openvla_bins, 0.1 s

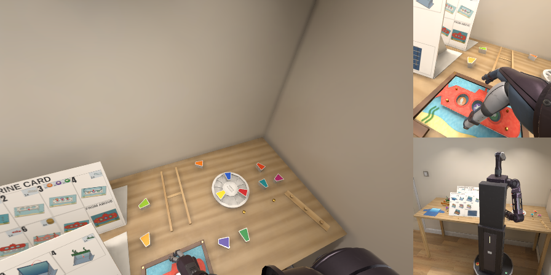R -102 455 498, -46 74 49, -35 -66 67, 81, tips 13 -10 103, 20 90 104, 5 88 105, -8 34 55, -18 33 50. Base. Camera 725, 0 -70 -71

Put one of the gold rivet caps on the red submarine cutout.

137 125 131 130 132 127 204 128 129 128 128 127 128 128 129 128 128 128 128 128 128 128 128 128 128
